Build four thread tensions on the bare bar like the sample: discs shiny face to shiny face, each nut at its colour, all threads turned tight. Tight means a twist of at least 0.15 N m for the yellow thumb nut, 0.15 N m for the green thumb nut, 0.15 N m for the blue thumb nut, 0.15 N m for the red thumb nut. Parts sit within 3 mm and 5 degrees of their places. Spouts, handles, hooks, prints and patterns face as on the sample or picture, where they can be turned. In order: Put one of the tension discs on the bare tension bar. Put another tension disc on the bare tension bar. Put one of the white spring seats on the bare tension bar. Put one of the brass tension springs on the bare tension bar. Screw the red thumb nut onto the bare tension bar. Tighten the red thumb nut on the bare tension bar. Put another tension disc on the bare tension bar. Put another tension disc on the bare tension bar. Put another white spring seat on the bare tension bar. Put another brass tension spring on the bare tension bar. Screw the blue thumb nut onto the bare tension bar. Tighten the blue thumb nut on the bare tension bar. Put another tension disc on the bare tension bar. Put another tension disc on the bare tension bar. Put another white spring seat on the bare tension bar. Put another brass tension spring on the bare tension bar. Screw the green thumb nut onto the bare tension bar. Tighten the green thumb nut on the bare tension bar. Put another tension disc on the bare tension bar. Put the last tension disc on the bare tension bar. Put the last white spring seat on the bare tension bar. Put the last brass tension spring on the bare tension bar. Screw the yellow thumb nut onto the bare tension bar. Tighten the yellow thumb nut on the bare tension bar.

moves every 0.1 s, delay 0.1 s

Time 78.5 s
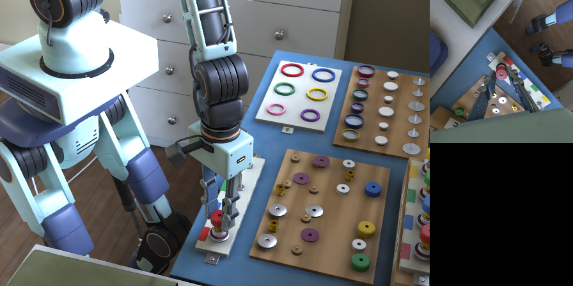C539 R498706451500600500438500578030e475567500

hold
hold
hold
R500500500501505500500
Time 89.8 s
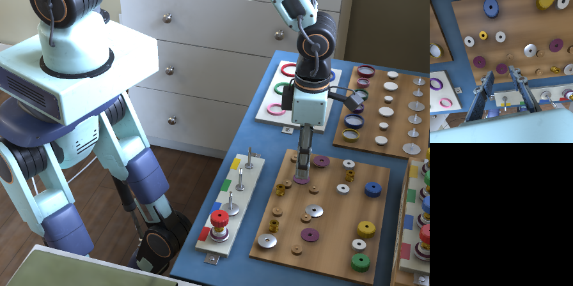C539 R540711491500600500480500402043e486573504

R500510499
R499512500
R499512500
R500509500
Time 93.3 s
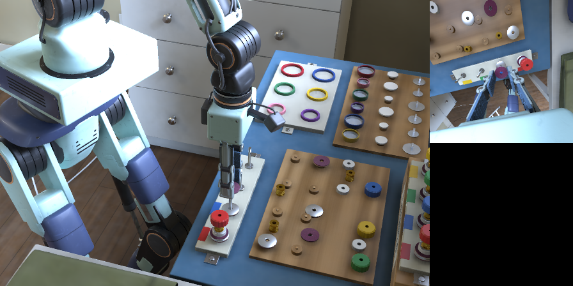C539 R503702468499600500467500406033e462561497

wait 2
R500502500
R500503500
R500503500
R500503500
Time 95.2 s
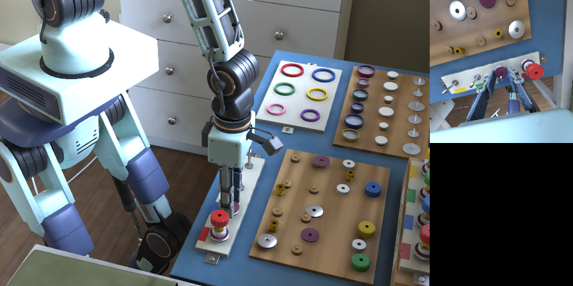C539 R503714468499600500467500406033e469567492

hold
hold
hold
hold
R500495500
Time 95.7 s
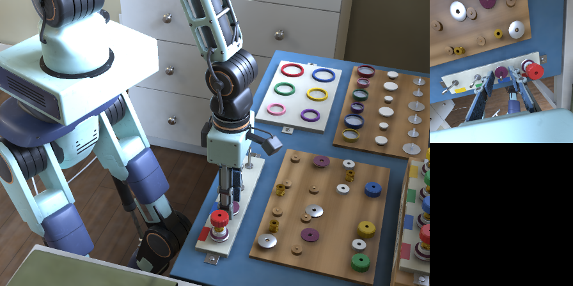C539 R503714468500600500467500406041e469567491

R501487500
R503476500
R507470501500500500493
R523475505500498501500
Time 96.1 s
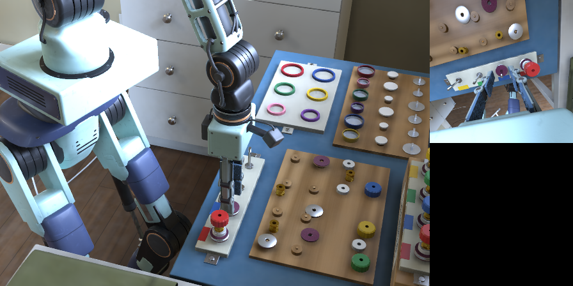C539 R504708468500600500467500406041e465564494

R540484510500495501500
R549494514500491500500
R551501515500488500500
R552506515500486500500
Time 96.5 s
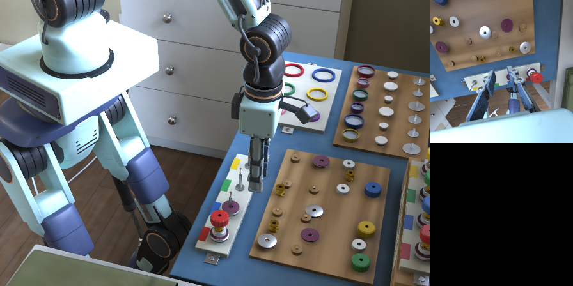C539 R519701471500600500474500403034e469564498

R553509515500485499500
R552512515500485499500
R549515514500485499500
R544515513500486499500
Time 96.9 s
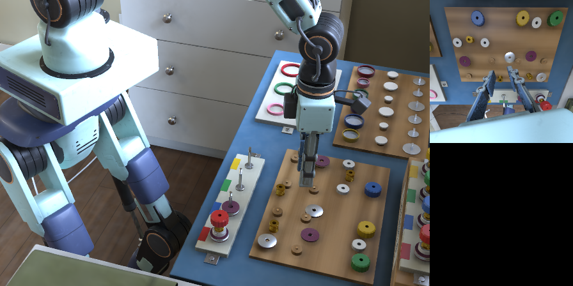C539 R542704477499600500496500400034e482574497

R537513510500486499500
R526509507500488499500
R516505504499491499500
R508502502499495499500
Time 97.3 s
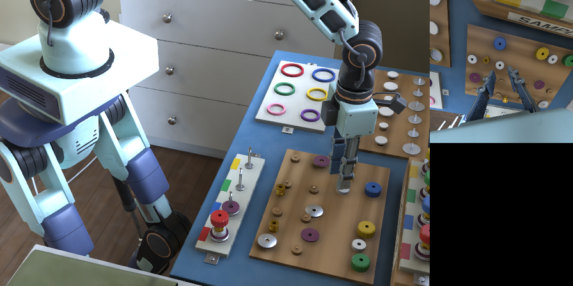C539 R558710481499600501517501401034e493584496

R502501501500498499500
hold
hold
hold
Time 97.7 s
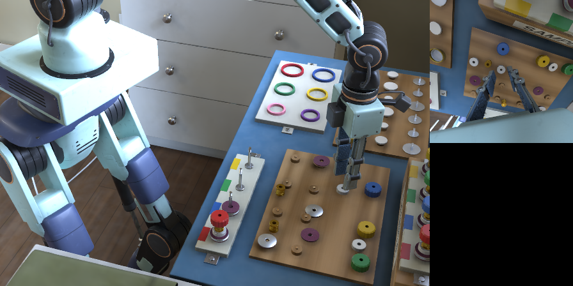C539 R560711481500600500522500402034e493586496

hold
hold
R500504500
R500508501
R500512501
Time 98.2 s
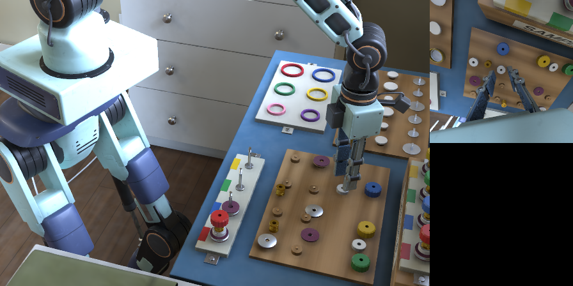C539 R560712481500600500522500402034e494586496

R500513500
R500511500
R500508500
R500504500
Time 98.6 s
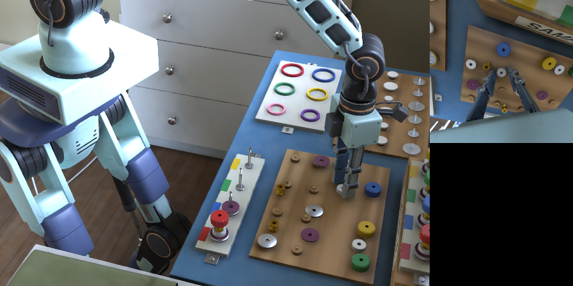C539 R560717482500600500522500402034e495589495

hold
hold
R500500500500500500478
hold
hold
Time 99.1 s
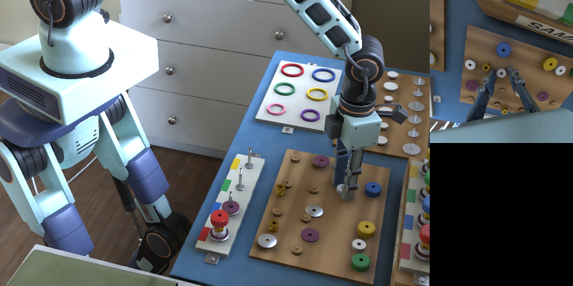C539 R560718482500600500522500402031e496589495

hold
hold
hold
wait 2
R500494500
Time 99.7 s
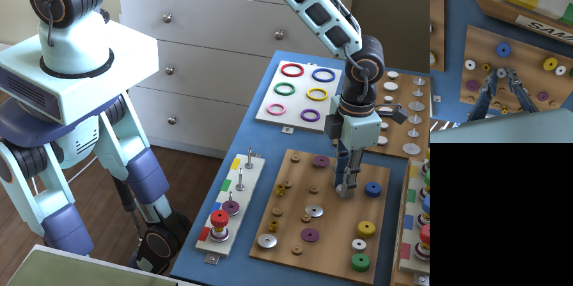C539 R560718482500600500522500402024e496589495

R499487500
R496478499500502500500
R490473497500503500500
R475475493500506500500
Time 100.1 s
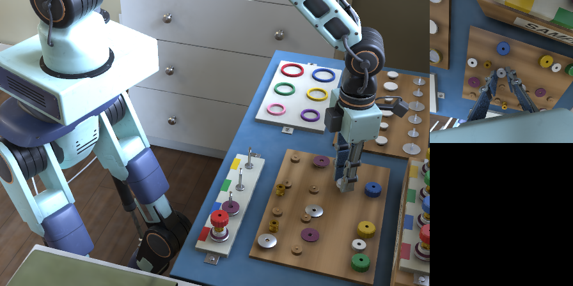C539 R559712481500600500521500402024e493586496

R460481489500509501500
R452486486501511501500
R451489486501512501500
R451491486500513501500
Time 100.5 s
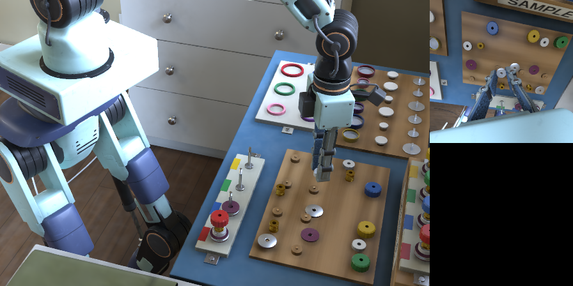C539 R544703478500600500508500400024e482573497

R450492486500513501500
R449495486500514501500
R450499485500513501500
R456503487500512500500
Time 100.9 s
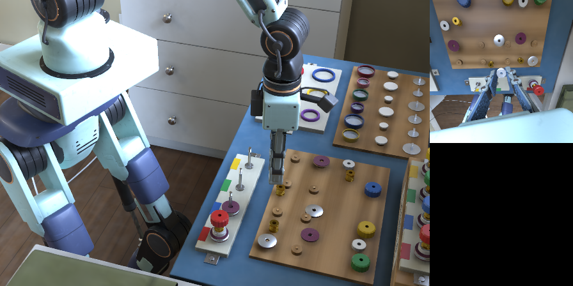C539 R521700472500600500488500401024e469564498

R464505490500512500500
R475505493500510501500
R484504495500508501500
R492502498
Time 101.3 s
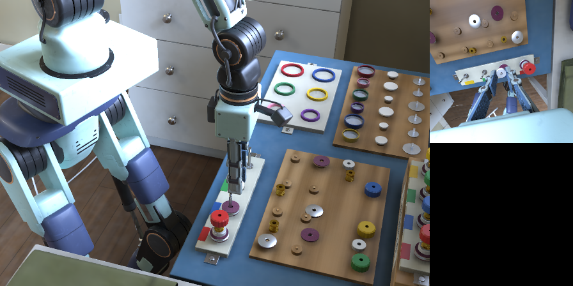C539 R505701468501600500470500404024e462561498

hold
R500500500
hold
hold
hold
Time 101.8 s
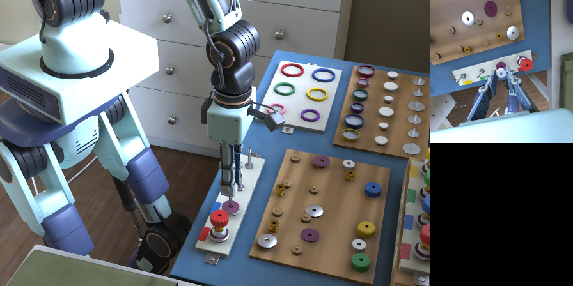C539 R503702468500600500467500406024e462560498

R500500500500501500500
hold
hold
R500502500
R500503500
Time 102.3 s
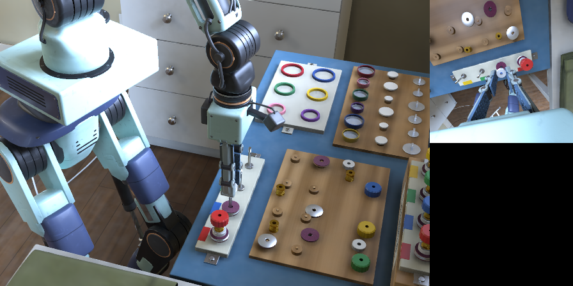C539 R503702468500600500466500406024e462560498

R500503500
R500503500
R500504500
R500506500
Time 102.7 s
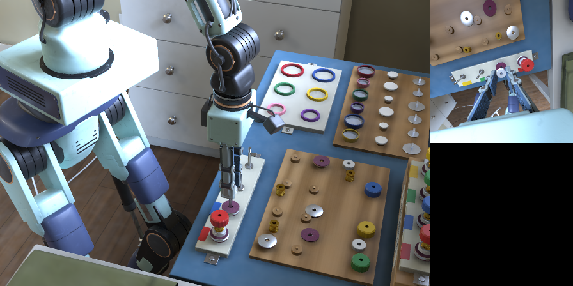C539 R503703468500600500466500406024e462561497

R500509500
R500512500
R500515500
R500516500
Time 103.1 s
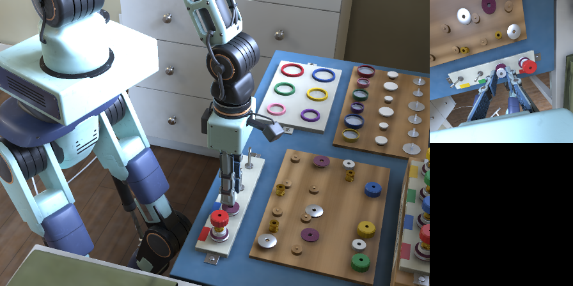C539 R503708468500600500466500406024e465563495

R500513500
R501509500
R500505501
hold
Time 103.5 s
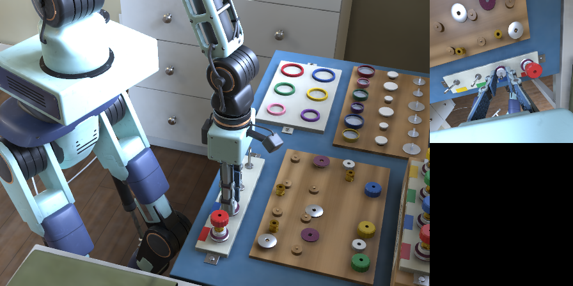C539 R503713468500600500466500406024e468566493

R500501500
hold
R500501500501500500510
R500501500500500500508
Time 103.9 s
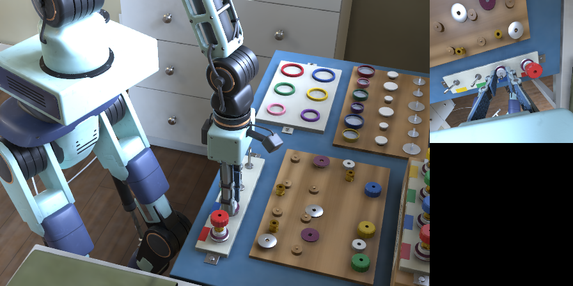C539 R503713468500600500466500406024e468566493

hold
hold
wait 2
R500497500
R500493500
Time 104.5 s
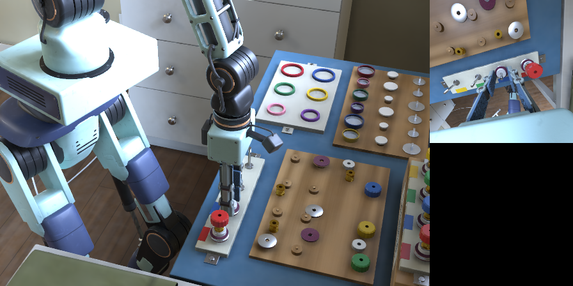C539 R503713468500600500466500406032e468566492

R501487500
R502481499500500500495
R505475497
R510475494501498500500
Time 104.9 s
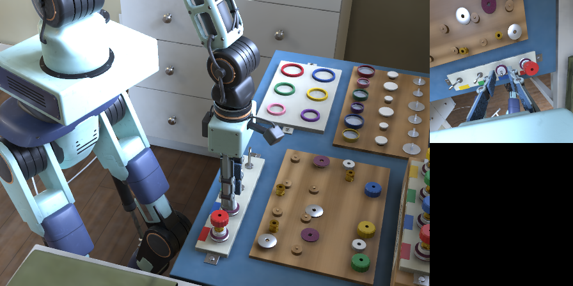C539 R504708467500600500466500406031e465563495

R521483488500489500500
R530495484500478500500
R531508483500468501500
R527516484500462500500
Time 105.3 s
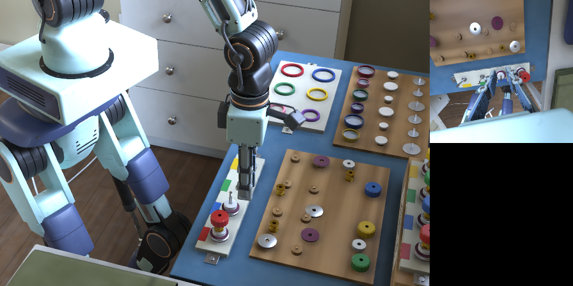C539 R512700463500600500483500401027e464563494

R520518489500460499500
R515516492499460499500
R509511495499465499500
R505507497500471500500
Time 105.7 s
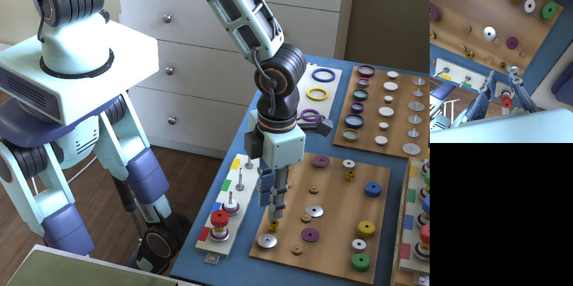C539 R521708457500600500542501409027e469572483

R502504499500483500500
hold
hold
hold
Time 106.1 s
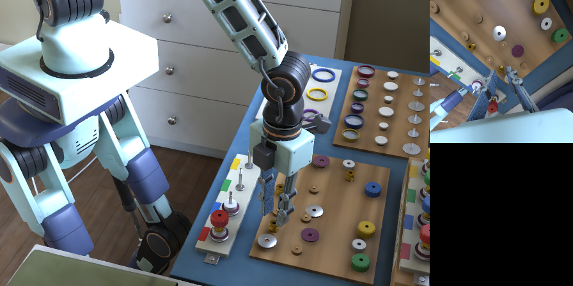C539 R523710456500600501565501424027e469575480

hold
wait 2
R500505499
R500509499
R500513500
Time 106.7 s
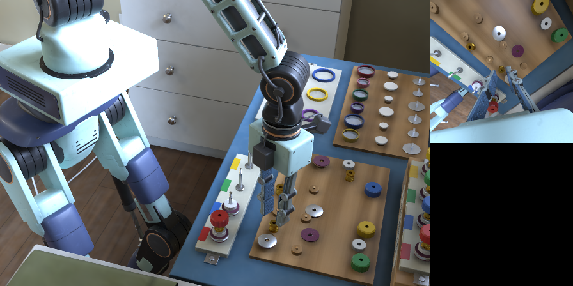C539 R523710456500600500565500424027e469575480

R501514500
R500512500
R500509500
hold
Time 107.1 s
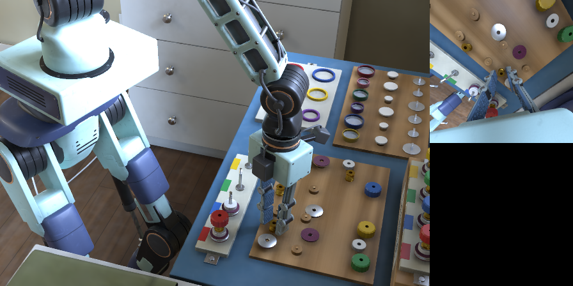C539 R523716456500600501565501424027e472578478

hold
R500500500
R500500500500500500480
hold
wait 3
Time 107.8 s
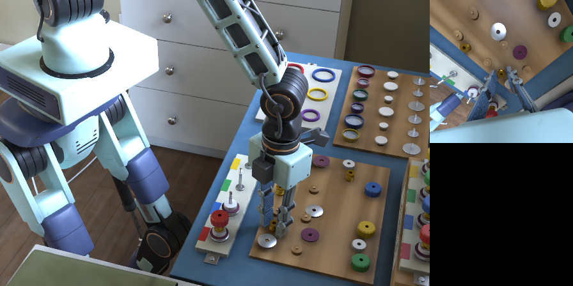C539 R523717456500600500565500424027e472579478

hold
hold
hold
hold
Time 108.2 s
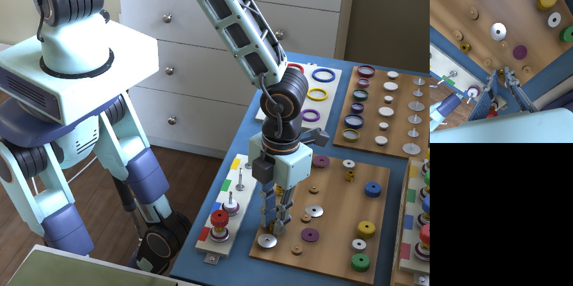C539 R523717456500600500565500424017e472579478

hold
R500496500
R500491500
R499483500500501500500
R498476501500505500500
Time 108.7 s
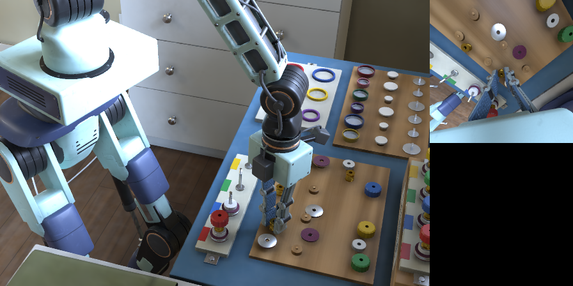C539 R523715456500600500565500424017e471578478

R491470505500515500500
R483469509500525500500
R473477514500532500500
R467488518501537501500
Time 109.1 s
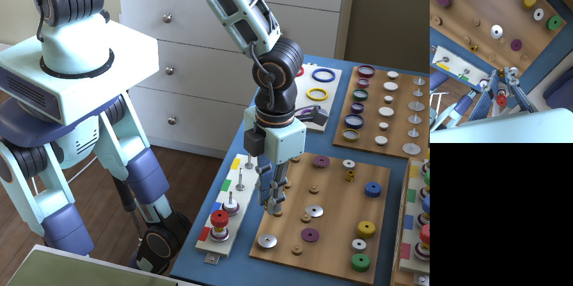C539 R519703458500600500546499411017e465569486

R469498517501538501500
R474503514501537500500
R482504510501532500500
R489503505500526501500
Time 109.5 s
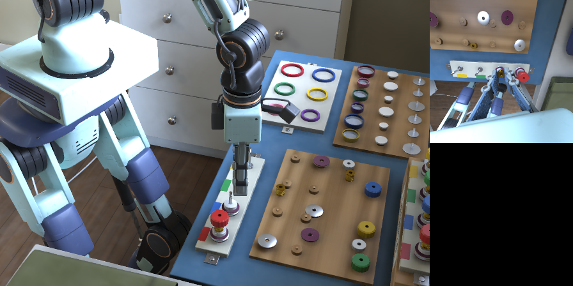C539 R506701466501600500491500400017e461561496

R495502502500515501500
hold
hold
R500500500
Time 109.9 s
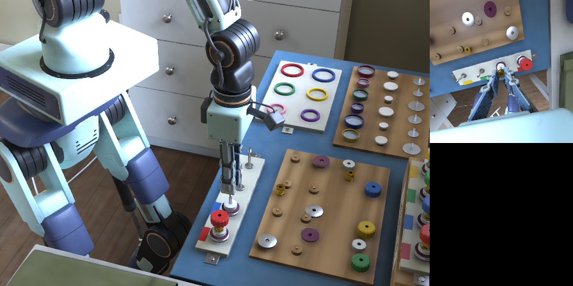C539 R503701467500600500467500406017e461560498

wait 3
R500502501
R500503501
R500503500
R500503500
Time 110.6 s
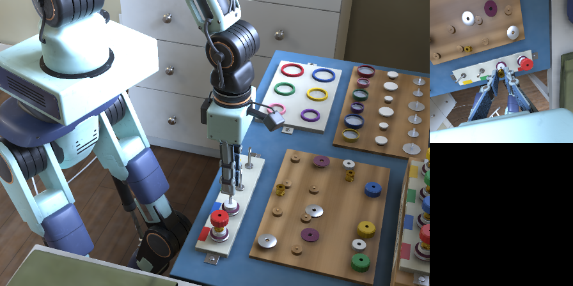C539 R503702468500600500467500406017e461560498

R500505500
R500507500
R500511500
R500514500
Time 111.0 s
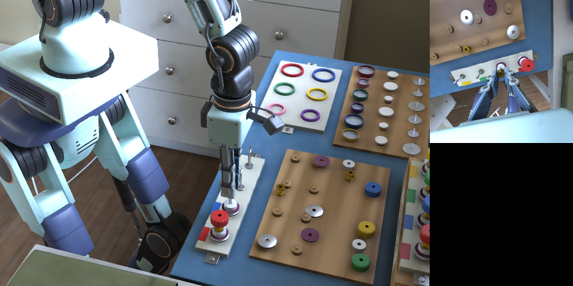C539 R503704468500600500467500406017e463562496

R500515500
R500513500
R500507500
hold
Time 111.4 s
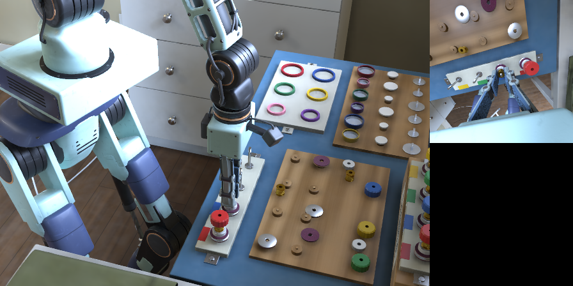C539 R503710468500600500467500406017e466565493

hold
R500501500500500500510
R500501500500500500508
hold
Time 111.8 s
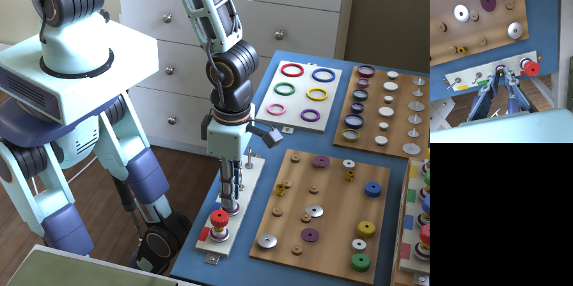C539 R503711468500600500467500406019e467565493

hold
hold
hold
R500494500
R502487500500500500516
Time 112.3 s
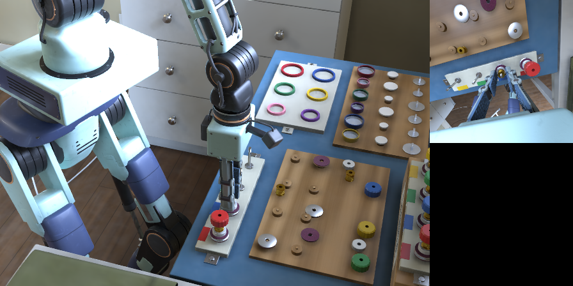C539 R503711468500600500467500406025e467565493

R507479501
R516476502
R531483505
R545493509
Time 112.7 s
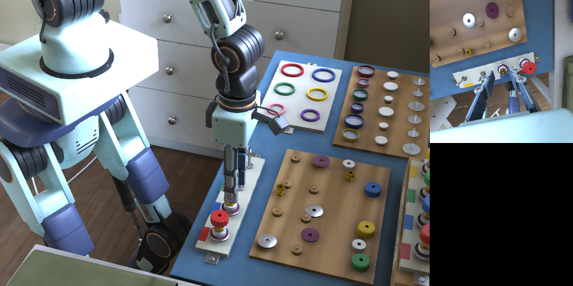C539 R506703468500600500467500406041e464562497

R552500511
R552502511
R552503511
R552505511
